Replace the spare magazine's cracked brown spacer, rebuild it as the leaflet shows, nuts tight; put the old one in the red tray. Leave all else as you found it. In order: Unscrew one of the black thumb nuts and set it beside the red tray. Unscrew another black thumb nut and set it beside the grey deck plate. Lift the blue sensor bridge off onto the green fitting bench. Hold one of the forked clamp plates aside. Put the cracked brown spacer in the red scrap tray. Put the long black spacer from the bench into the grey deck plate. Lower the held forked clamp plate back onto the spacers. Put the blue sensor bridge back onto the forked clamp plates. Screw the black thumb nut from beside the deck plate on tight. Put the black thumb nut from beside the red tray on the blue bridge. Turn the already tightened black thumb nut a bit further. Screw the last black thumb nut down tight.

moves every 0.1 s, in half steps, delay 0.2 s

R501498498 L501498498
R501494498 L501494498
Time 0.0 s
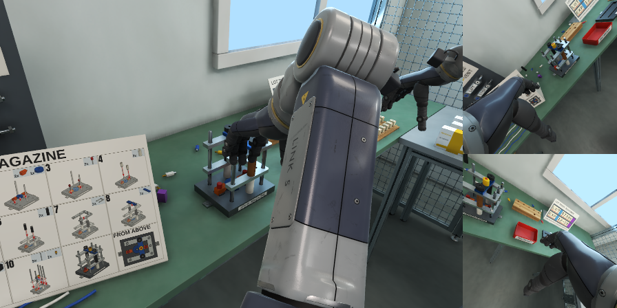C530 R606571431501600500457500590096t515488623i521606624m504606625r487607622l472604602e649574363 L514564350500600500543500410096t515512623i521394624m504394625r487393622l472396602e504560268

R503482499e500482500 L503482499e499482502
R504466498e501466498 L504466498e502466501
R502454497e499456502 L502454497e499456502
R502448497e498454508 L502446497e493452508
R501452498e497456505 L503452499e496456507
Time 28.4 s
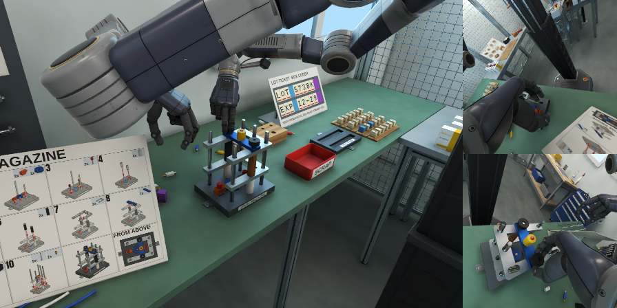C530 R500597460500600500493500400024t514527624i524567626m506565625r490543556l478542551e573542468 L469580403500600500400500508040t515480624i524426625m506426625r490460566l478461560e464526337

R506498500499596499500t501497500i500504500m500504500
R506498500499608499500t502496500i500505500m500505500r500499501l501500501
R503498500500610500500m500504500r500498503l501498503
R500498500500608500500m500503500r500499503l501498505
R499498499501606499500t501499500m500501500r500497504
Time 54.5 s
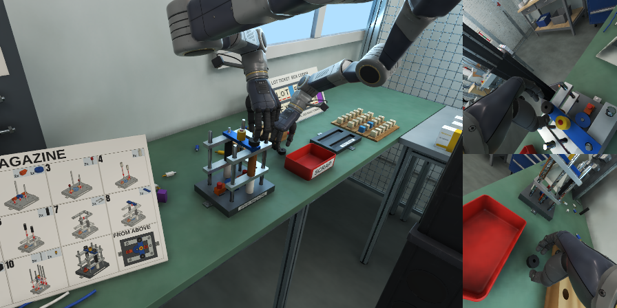C530 R552637508500600500422500437043t515517624i523576625m506576625r490540566l478539559e603550469 L518592441500600500469500595038t515480624i523427625m506426625r490460566l478461560e483521402

R497402484499494501500 L499512496t500490500i500510500m500511500
R496402487497494500500 L499504499500498500500t500493499i500503500m500504499l501500499
R496402487499496499500 Lt500499500m500501500l501500500
R496402487500496500500 L500498497501500501500t500495499i500504499m500504499
R496406487500496500500 L500498497t502480494i499513497m500512496r500499498l500499498
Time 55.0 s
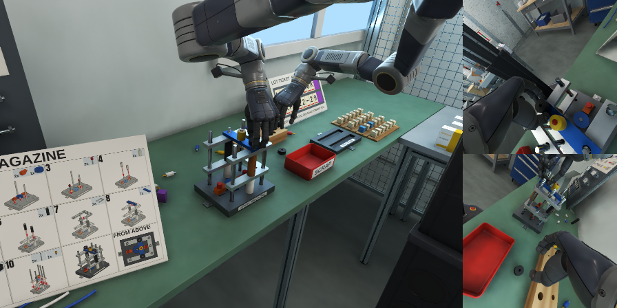C530 R551611506500600500424500435043t515518624i523575625m506576625r490540566l478539559e613553464 L518598441500600500468500595027t515474624i524432626m506432626r490460566l478461560e485523402

R496412487499496499500e506486522 Lt504465486i498520494m500519492r500500497l500500497
R498432489497496500500 Lt504462482i497521493m499520491
R499456493 L499498499500498500500r500500497l501500497
R499476496500498500500 L500498497500464500500r500500497
L502498496501420499500t505464483l501499498e466524450
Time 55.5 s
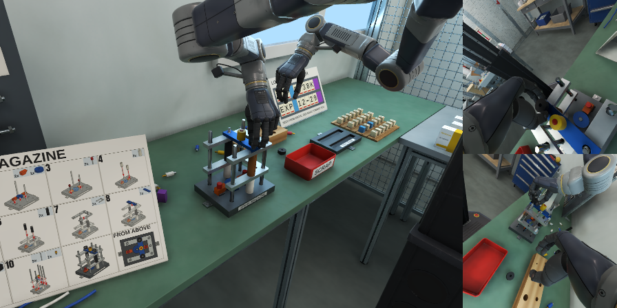C530 R550588503500600500426500432043t515518624i523575625m506576625r490540566l478539559e615551467 L518598441500600500468500595022t516471623i525434625m506434625r490460563l479461557e485523402

L502498496501396499500r500500497l500500498
L502498496501392499500e455534411
L502498496500392500500t504466485m501517493r500499497l500500498
L503498497500390500500e473540392
L503498497500390500500t504468486i497518494m501516494r500499498l500499498
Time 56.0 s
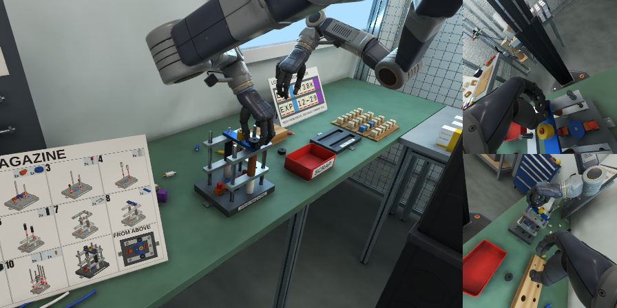C530 R550585503500600500427500432043t515518624i523575625m506576625r490540566l478539559e615551467 L517598441500600500414500551021t515470623i524433625m504435624r490460559l479460554e476530387

L501500499500392500500t504469487m501515494e499540391
L501500499501394501500t503470488i497517495r499499499
L501500499501396501500t503471489i497516495m500514494l500499499
L503500497500398500500t503472489r500499499
L503500497500402500500t503473490i497515495m500513495r500499499
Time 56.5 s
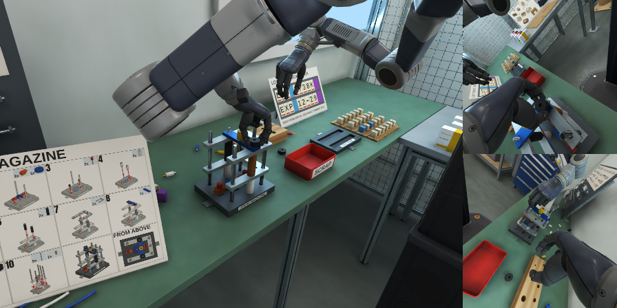C530 R550585502500600500427500432043t515518624i523575625m506576625r490540566l478539559e615551467 L517598441499600500413499451022t515471624i525434625m506435625r490459557l478459552e473541357

L503502500500406500500t503474490i497514495m500512495r500499499
L503500500500406500500t504473490
L501500499500412500500t503480494i498510498m500509497
L500498500499444501500t501494498i500503499m500502499
L500500500499488501500t500501500i500499500m500499500
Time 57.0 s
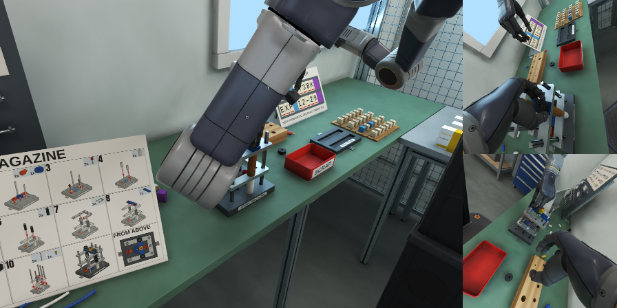C530 R550585502500600500427500432043t515518624i523575625m506576625r490540566l478539559e615551468 L518598440500600500487500401023t514472624i524434625m505435625r490457556l478459551e494556340

L501502499499540501500t500501500i500497500m500497500
L502502496499580501500t501501500i500495500m500496500
L499502496499594501500t500503499i500495500m500495500r500501501
L496502496499596501500t500504500i500496500m500495500r500501502l500501501e390426551
L497500497499598499500t499504500m501496500r500502506l501502505
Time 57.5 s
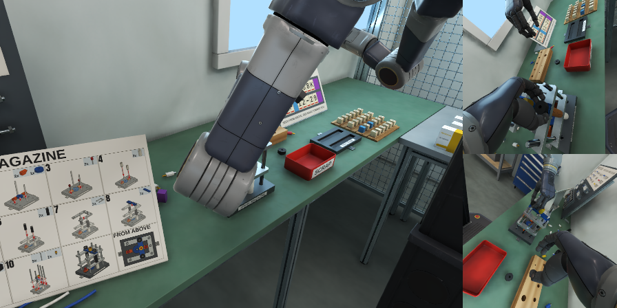C530 R550585503500600500427500432043t515518624i523575625m506576625r490540566l478539559e615550468 L518598441500600500481500402029t515476624i524432625m505432625r490457556l478459551e492555341

R503498497 L501500499499602499500t500502500m501498500r500501505l500501504
L500498500500606500500t500500501l500501503
L501496499500610497500t500499500r500500502l500500502
L501496499500610497500r500500502
L501498499500610500500r500500502l501500502
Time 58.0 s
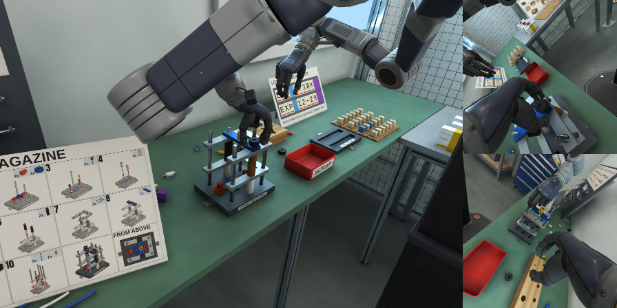C530 R550585503500600500427500432043t515518624i523575625m506576625r490540566l478539559e615551467 L517598441498600500409498458038t515480624i524428625m506427625r490459561l478460555e471538360

L501498499500610500500r500500502e525456617
L501498499500608500500r500500502l500500502
L501498499500608500500t500495500i499504500m500505500r500500502l500500502
L501500499500608500500e552464588
L499500499499588501500t499496500i500504500
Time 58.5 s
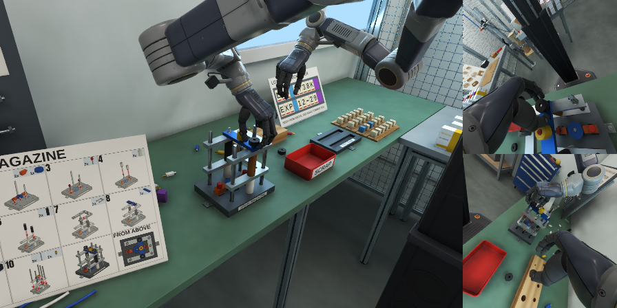C530 R550585503500600500427500432043t515518624i523575625m506576625r490540566l478539559e615551467 L517598441500600500418500558036t515479624i524428625m506427625r490459564l479461558e476528389

L499498499499544501500t500498500i500501500m500501500
Lt501486497i499507499m500506498r500500499l501500499
Lt503474491i498513496m499512495r500500497l501500497
Lt503469488i498516495m499515494
L499500496t503479492i499512496m500510496r500500497
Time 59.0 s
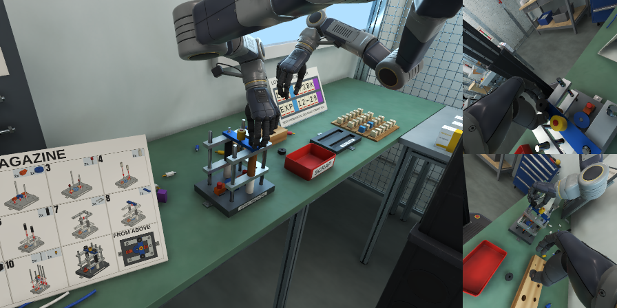C530 R550585503500600500427500432043t515518624i523575625m506576625r490540566l478539559e615551467 L518598441500600499467500594026t515472624i524431625m506433625r490459565l479461559e484523402

Lt504478492i499513496m500511496r500500497l500500498
R499498496 Lt503481494i499512497m500509497l500500498
R497498494 Lt503483495i499510498m500508498r500500497l500499498
Lt502486496i499508498m500506498r500500497l501499498
Lt502489497i499507498m500505498l500499498
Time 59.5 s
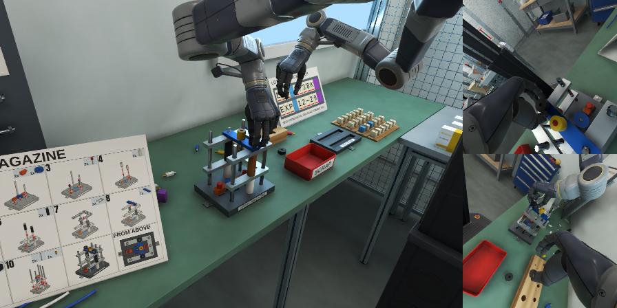C530 R550585503500600500427500432043t515518624i523575625m506576625r490540566l478539559e615551467 L518598441500600500466500594022t514471623i524433625m506435624r490460561l479460555e484523402

Lt502491498i499506499m500504499r500499497l500499498
L499500496500496500500t502493498i499505499m500503499l500499498
L499500496501460499500t502491498
L497500497503416500500r499499499l500499499e460522447
L499500496500396500500t503489498i499506499m500504499
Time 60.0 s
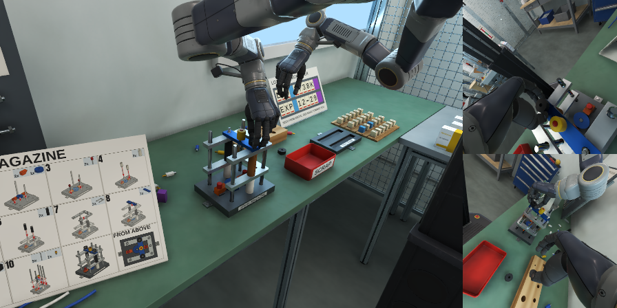C530 R550585502500600500427500432043t515518624i523575625m506576625r490540566l478539559e615551467 L518598441500600500461500592024t514472624i524433625m506434625r490459557l479459552e484523402

L499500496500392500500t503488497i499507498m500505498r499498499e455534411
L499500496500390500500
L500500494500390500500t503489498i499506499m500505499e473540390
L502500496501392499500
L502500496503392500500e496536391
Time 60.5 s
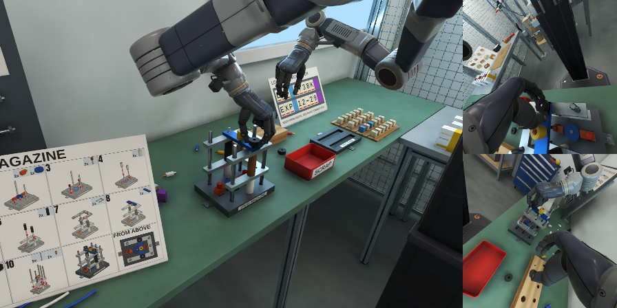C530 R550585502500600500427500432043t515518624i523575625m506576625r490540566l478539559e615551467 L517598441499600499402500518023t514472624i524433625m506434625r489457556l478458551e473531381

L502502496501394501500t503492498i499505499m500503499
L502502496500400500500t502495499i499503499m500501500
L502502496500404500500t502497499r500500501l501501501
L504502496500404500500t502498499i500502499m500501500r500501503l501501502
L504502496500406500500r500501504l501502503e594572446
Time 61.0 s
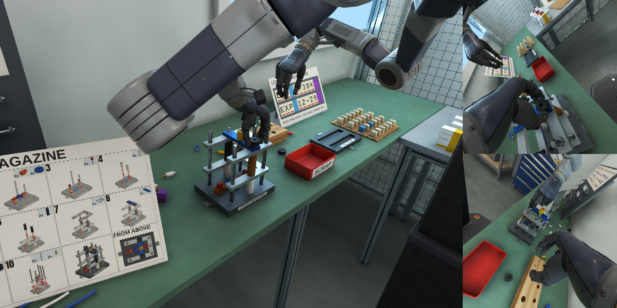C530 R550585502500600500427500432043t515518624i523575625m506576625r490540566l478539559e615551467 L517598441499600499425499434024t515472624i524433626m506434625r489457556l478458551e473541353

L503502497501406501500t503495499i500503499r500501503
L504500499501414501500t502495499r500500501l500500501
L503498500501446501500t500499500i500501500r500500499l500499499
L503498500501486501500t500501500i500499500m500499500r500500498
L503502500499538501500t500502500i500497500m500497500r500500498
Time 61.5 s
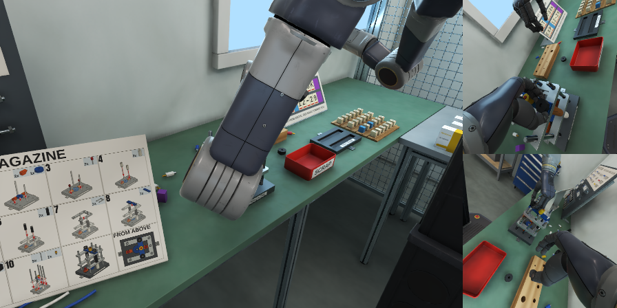C530 R550585502500600500427500432043t515518624i523575625m506576625r490540566l478539559e615551467 L517598440501600500508500400025t515473624i524433625m506434625r490458560l478459554e497558339

L503502497499580501500t501503500i500495500m500495500
L500500497500594500500t500503500
L500498497501596499500m500496500r500500501
L500496497501596499500t500502500r500501502l501501502e419428565
L500496500500598500500r500502503l500501504
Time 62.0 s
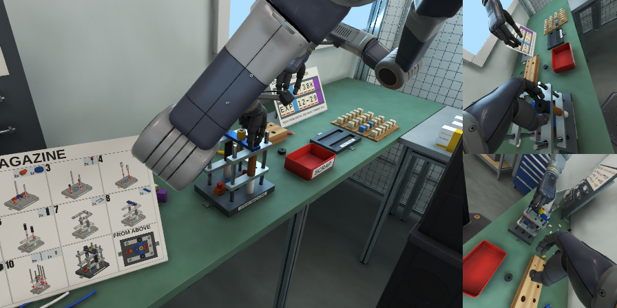C530 R549585502500600500427500432043t515518624i523575625m506576625r490540566l478539559e615551468 L517598440499600499455499411034t514477624i524428625m506429625r490458558l478459553e482549344

L503498500499600499500r500503504l500500503
L503498500500604497500l500500503
L501498499500608497500t501498500m500501500r500500505l501501504
L501498499501610499500t501492499i499503500m500504499r500498503l501501502e515462613
L503498497501610499500t501498500i499500500m500501500r500499503l501501502
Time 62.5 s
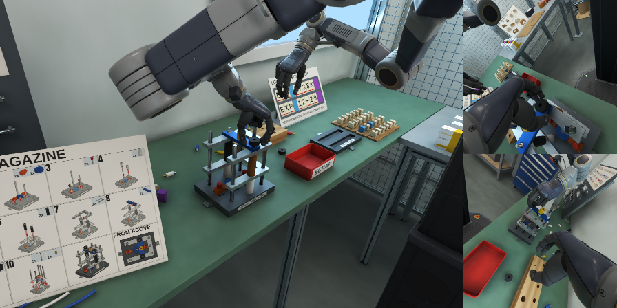C530 R550585502500600500427500432043t515518624i523575625m506576625r490540566l478539559e615551467 L517598441499600500401499486036t514479624i524428625m506427625r490461562l478460557e469535365

L502498496500610500500t501490498i499505499m500505498r500499499l500500499e539460610
L500500497500608500500t500502500i500504500m500504500r500500501l500501501
R502498496 L501500499500608500500t499503501i501503501
L502500496500594503500t499499500i500499500m500500501e546472566
L497500497500552503500t501481495i499507498m500506498r500499498l500499498
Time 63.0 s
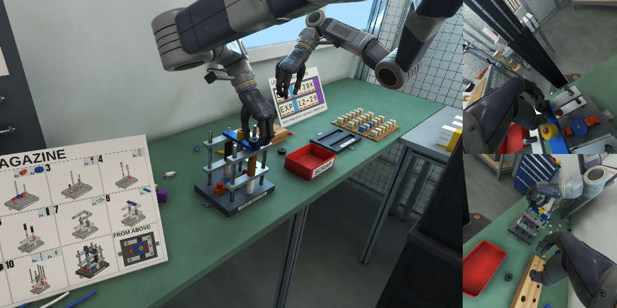C530 R550585502500600500427500432043t515518624i523575625m506576625r490540566l478539559e615551467 L517598441501600500430500572027t516473623i523431625m506432624r490460565l479461559e478525394

L495500497500500500500t503466487i498515495m499513494r500500497l501500497
L496500496500444500500t503471489l501499497
L497500494501406501500t503477492i499513496m499511495r500500497l501499497e455524438
L499498493501392501500t505475491i498513496m500512495r500500497
L500498494500388500500i498514496l500500498e453534403
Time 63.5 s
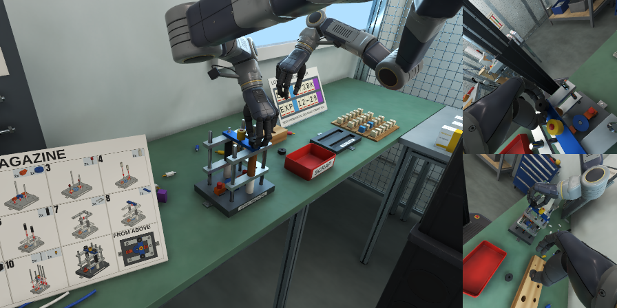C530 R550585502500600500427500432043t515518624i523575625m506576625r490540566l478539559e615551467 L518598441500600500443500582023t514470623i524432625m506433624r490460563l479461557e482523400

L502498496501388499500t506473490i498515496m500514495r500500497l500500498
L502498496501388499500t506476492i498513497m500512496l500500498e471538387
L502500496501388499500t506478493i498512497m500511496r500499497l500499498
L502500496500390500500t505481495i498510498m500509498l500499498e496532394
L502500496500396500500t505484496i499508498m500507498r500499498
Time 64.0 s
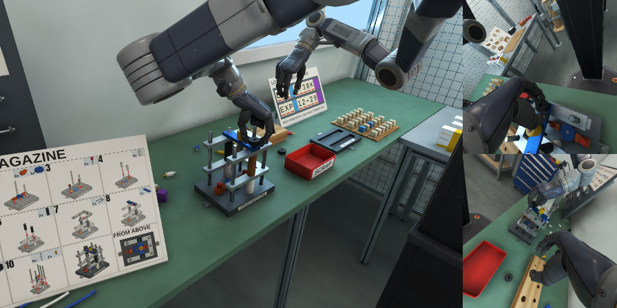C530 R550585502500600500427500432043t515518624i523575625m506576625r490540566l478539559e615551467 L517598441499600500400499492023t513471623i524432625m506434624r490460559l479460553e470532373

L502500496501402499500t505487496i499507498m500506498l500499498
L503500497501404499500t505489498i499506499m500505499r500499499
L503500497501406499500t504492498i499505499m500504499
L504500499501406499500t504489497i498507498m500505498r499499499
L504500499501404501500t503487497i498508498m500506498r499499499
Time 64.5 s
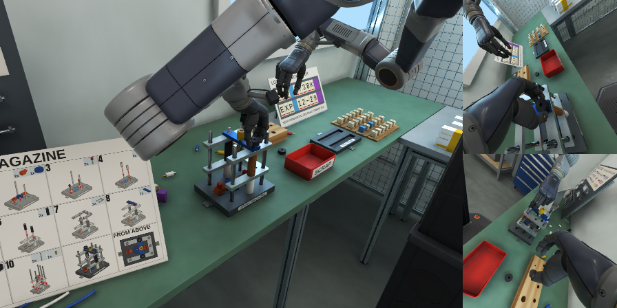C530 R550585502500600500427500432043t515518624i523575625m506576625r490540566l478539559e615551467 L517598440499600499448499414024t515472624i524432625m506434625r490458557l478458551e473541349

L504500499501418501500t502492498i499505499m500503499r500499500
L503498500503452500500t500499500i500501500m500500501r501500500
L501498501501480499500t500501500i501498500m500498500
Lt501502500i500497500m500497500
Lt501503500i500495500m500496500
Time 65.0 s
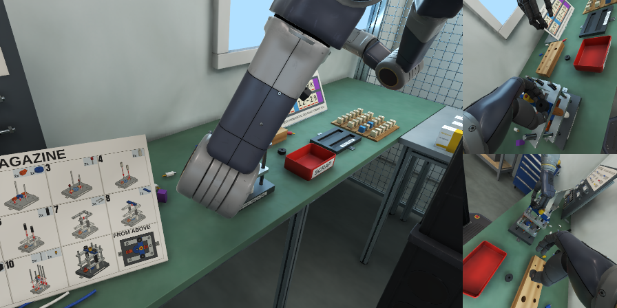C530 R550585502500600500427500432043t515518624i523575625m506576625r490540566l478539559e615551467 L517597440500600500511500401026t514473624i524432625m506433625r491458556l478458551e496558340

Li500497500m500496500
Lt501502500m500497500
hold
hold
hold
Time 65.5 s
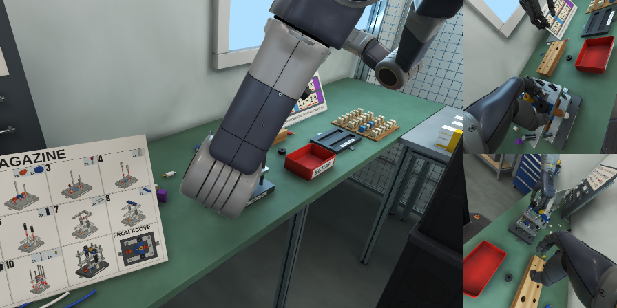C530 R550585502500600500427500432043t515518624i523575625m506576625r490540566l478539559e615551467 L517598441500600500513500401034t515477624i524427625m506429625r491458556l478458550e497558340

L502500496500540500500
L502502496500582500500
L497500497500594500500t500501500m500499500r499501502l500500503e381418535
L497498500501592499500r499502506l500501503
L500496500501590499500r499500505l501502506
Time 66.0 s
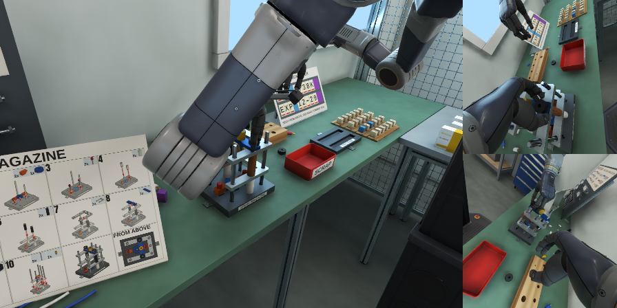C530 R550585502500600500427500432043t515518624i523575625m506576625r490540566l478539559e615551467 L518598440499600499473499404035t515477624i524427625m506428625r491458556l478458550e485552342

L500494500501590499500t500501500r500501503l500501503e454444568
L503494500501592499500r500500502l501502504
L503496500500596497500r500500502l501501503
L501498499500596497500r500500502l501501503
L501498499501596499500t500499500i500502500m500502500r500500503l500500502
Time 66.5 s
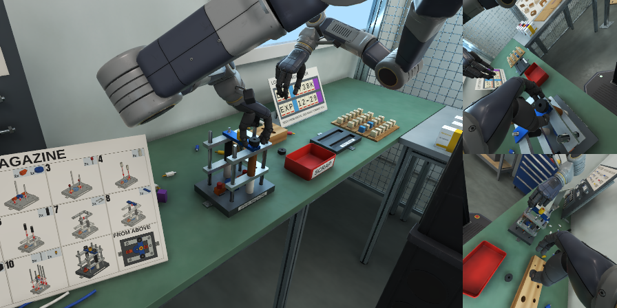C530 R550585502500600500427500432043t515518624i523575625m506576625r490540566l478539559e615551467 L517598440499600500409499459036t515478624i524427625m506427625r490460562l479461557e468534359

L501498499500596500500t500495500i499502500e519468602
L500498497500596500500t500499500i500501500m500501500
L500500497500594500500t501493499i499503500m500503499e536468594
L501500499500594500500t500499500i500501500m500502500
L500500497501596501500t500497500i500504500m500504500
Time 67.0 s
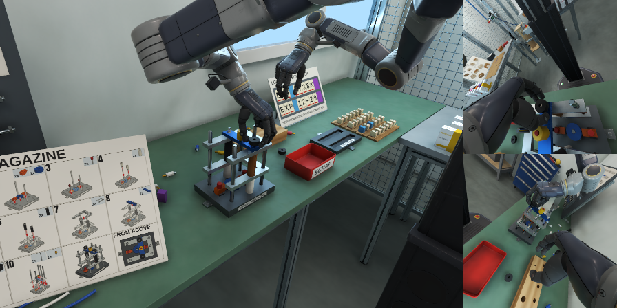C530 R550585502500600500427500432043t515518624i523575625m506576625r490540566l478539559e615551467 L517597441500600500412500548032t515476624i524429625m506429625r490459565l479461559e472527385

L502498496501592501500i500501500m500500501e547472568
L500498497500564500500t501483495i499508498m500507497r500500499l500500499
L500500497500526500500t503468487i498514495m500513494r500500497l501500497
L499500496501470501500t504465485i498518494m500515493
L497500494501420501500i498518494m499515494r500500497e462520451
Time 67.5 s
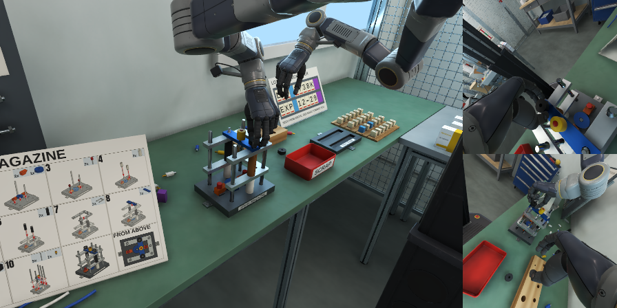C530 R550585502500600500427500432043t515518624i523575625m506576625r490540566l478539559e615551467 L518597441500600500468500595024t516472624i523432625m506433624r490459565l478461559e483520403

L499498493500396500500t504468487m499514495r500500497l501499498
L500500494500390500500t504471488i498516495m499513495l501500498e451532412
L500500494500390500500t504475491i499513497m500510497r500500497l500500498
L500500494501390499500t503480494i499510498m500507498l500500498e463534390
L502500496501390499500t503485496i499507499m501505499r500499497l500500498
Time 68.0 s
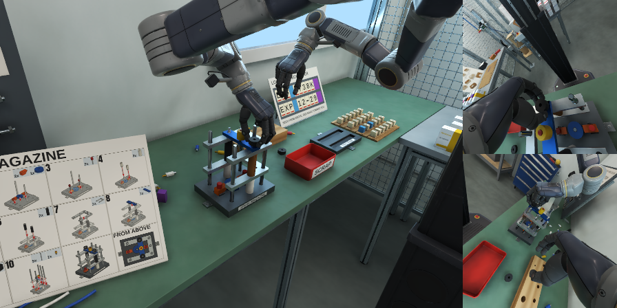C530 R550585502500600500427500432043t515518624i523575625m506576625r490540566l478539559e615551467 L517597441499600500409499542022t514471623i524433624m505435624r490460561l479461555e474526389

L502500496500390500500t503489497i499505499m501503499l500499498e486530392
L500502497500396500500t503493498i499503499m500501499r500499498l500499498
L500502497501402501500t503494499i499503499m500501500
L503500497501408501500t503493499i499505499m500503500r499499499l500499499
L503500497501412499500t503487497i499508498m500506499
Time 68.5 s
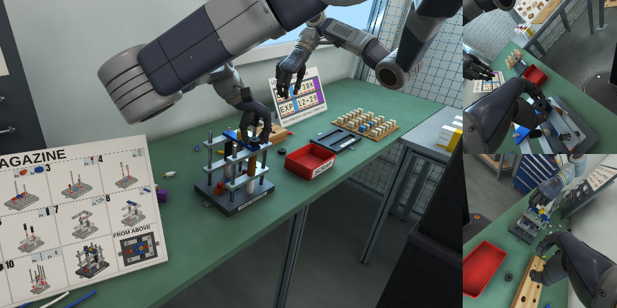C530 R550585502500600500427500432043t515518624i523575625m506576625r490540566l478539559e615551467 L517597440499600499416499446024t515471624i524432625m506433624r490459557l479460552e468534360

L503502497501412499500t504478493i498512497m500509497
L503502497501410501500t504480493i498511497r500499499
L504500499501408501500t504480494
L503498500501426501500t502490498i500506499m500504499
L501498501501462501500t499500500i501500500m500500501r500501500
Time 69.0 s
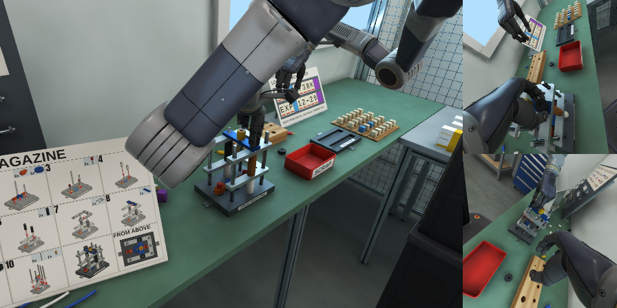C530 R550585502500600500427500432043t515518624i523575625m506576625r490540566l478539559e615551467 L517597440500600500486500401023t515471624i523433625m506434624r490458556l478459551e481548343

L501500501501488501500t500502500i500498500m500498500
L500500500500496500500t500502500i500497500m500497500
Lt501502500i500495500m500495500
Lt501502500i500498500
Li500499500m500498500
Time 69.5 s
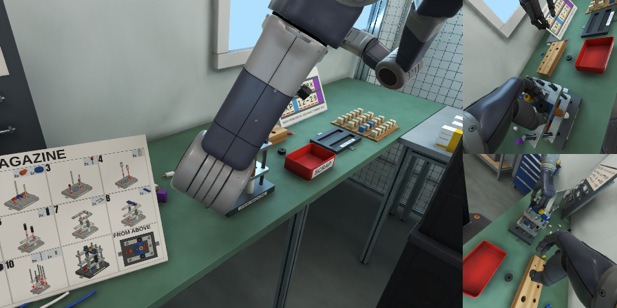C530 R550585502500600500427500432043t515518624i523575625m506576625r490540566l478539559e615551467 L517597441500600500513500401029t514475624i524431625m506432625r490458556l478459551e495557341

hold
hold
L502500496500540500500t500501500i500499500m500499500r500501502l500500502
L502502496500578500500t500502500l500501503
L497500497500588500500r500501506
L497498500500586500500i500499500m500499500r500501504l501502503e398408551
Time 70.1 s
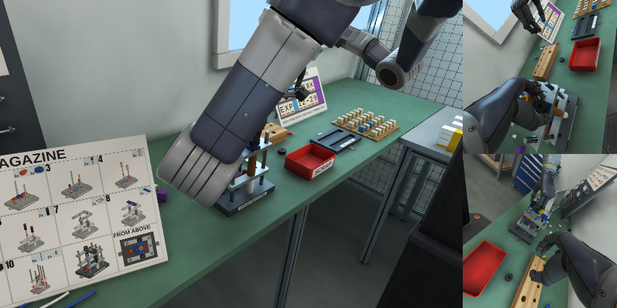C530 R550585502500600500427500432043t515518624i523575625m506576625r490540566l478539559e615551467 L518598440500600499492499400034t515477624i524429625m506429625r490459557l478459552e490554341

L500496500501586499500l501502503
L500496500501586499500r500500502l501501503e454440563
L500496500501586499500r500500502l501501502
L504496499501592499500r500500502l500500502
L501496499501602499500r500500502
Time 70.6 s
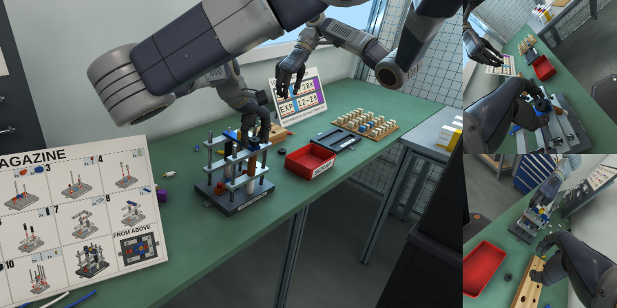C530 R550585502500600500427500432043t515518624i523575625m506576625r490540566l478539559e615551467 L517598440499600499421499438036t515478624i524428625m506428625r490460563l479461557e466533355

L501498499499608499500t500497500i500501500m500501500r500500502l500499502e517476609
L501498499499610499500t501489498i499505499m500505499r500499500l500499500
L500498500500610500500t500496500i500502500m500502500r500500501l500500501e538468611
L501500499500608500500t501488497i499506499m500506498r500499499l500500499
L503500497500608500500t499504501i500502501m500503501r500500501l500500501e556470595
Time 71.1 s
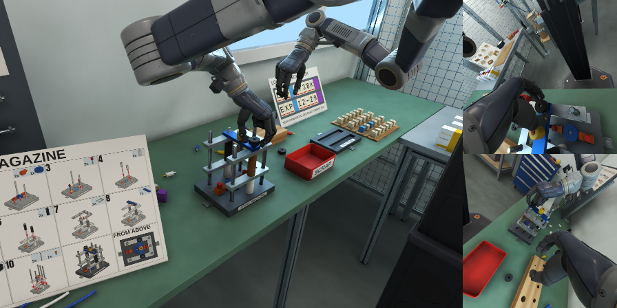C530 R550585502500600500427500432043t515518624i523575625m506576625r490540566l478539559e615551467 L517597440500600500405500532028t515473624i523430625m506430624r490460565l479461559e469527380

L502498496501610501500i500503501
L502498496501586501500t499493499i500502500m500502500
L497500497500544503500t502476493i499510497m499509496r500500498l501500498e525486531
L496500498500490500500t502472490i499512496m499510495r500500497
L496500496500434500500t501480494i499510497m500508497
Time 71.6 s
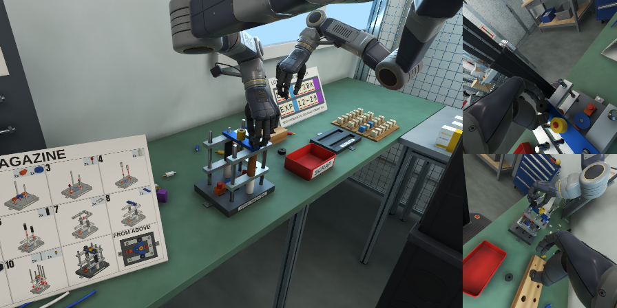C530 R550585502500600500427500432043t515518624i523575625m506576625r490540566l478539559e615551467 L518597441500600500467500594026t516473624i523432626m506433625r490460566l478461559e483520403

L497500494500400500500t502480493i498513496m500509497r500500497l501499497e450524432
L499500493501390501500t505479494m500510497r500500497
L500500494501390501500t506480494i498512497e449528404
L500500494500390500500t507482494i499510497m500508497r500500497l500500498
L499500496500390500500t506484495i499508498m500506498l500500498e468530389
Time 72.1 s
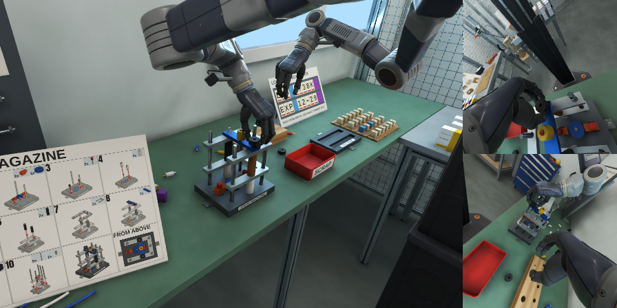C530 R550585502500600500427500432043t515518624i523575625m506576625r490540566l478539559e615551467 L517597441499600500412499548022t512471624i524433625m506434624r490460561l479460555e474524391

L499500496501390499500t506487497i499506499m500504499r500499497l500500498
L500500494501394499500t505489498l500499498e486518400
L503500495500402500500t504490498e497520416
L503502495500410500500t504491498m500504499r499499498e520540423
L503502495500412500500t504492498i499505498m500503499l500499499
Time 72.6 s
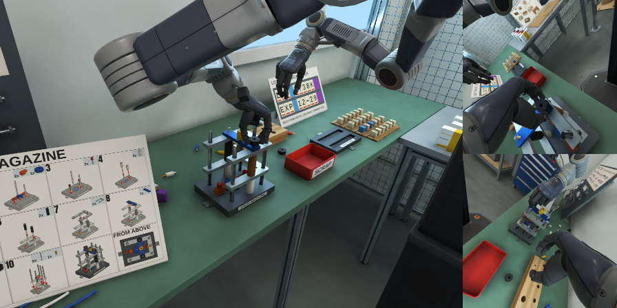C530 R550585502500600500427500432043t515518624i523575625m506576625r490540566l478539559e615551467 L517597441500600499413499451023t514471624i524432625m506434625r490459558l479459552e466531362

L504502496501412501500t504494499i499504499m500502500r499499499e556566439
L504502496501412501500r500498499
L503500497500410500500t504491498i499507499m500503499
L503500500501416501500t503493498i499506499m500503499r500499500
L503500500501446501500t500498500i500502500m500501500r500501500
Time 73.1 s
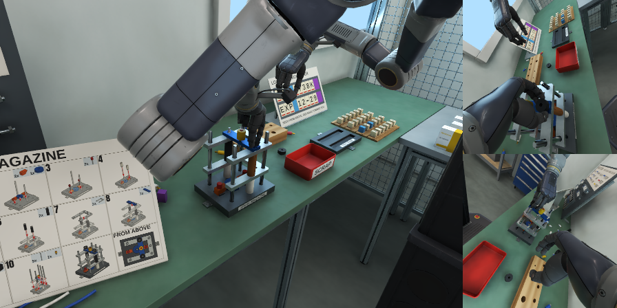C530 R550585502500600500427500432043t515518624i523575625m506576625r490540566l478539559e615551467 L517597440500600499478499402024t515472624i524432625m506434625r490457556l478458551e478546344

L503500500501486501500t499501500i500499500m500499500
L503502500500538500500t500502500i500497500m500497500
L503502497500578500500t501503500i500495500m500496500
L500498497501590499500t501503500i500495500m500496500
L499496499501586499500i500499500m500497500e404406551
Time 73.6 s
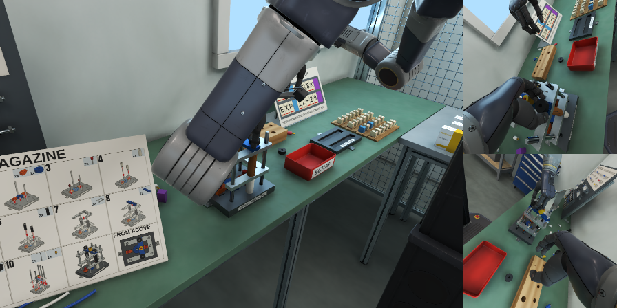C530 R550585502500600500427500432043t515518624i523575625m506576625r490540566l478539559e615551467 L518598440500600499489499401028t514474624i524430625m506432625r490458556l478458551e488554342

L501496499501584499500t500503500r500500503l500501503
L501496499501586499500i500501500r500501503e463448563
L501496499500586500500m500499501r500502507l501502506
L504498499499594499500i500499500r500501505l500501503
L503498500500604497500l500500503
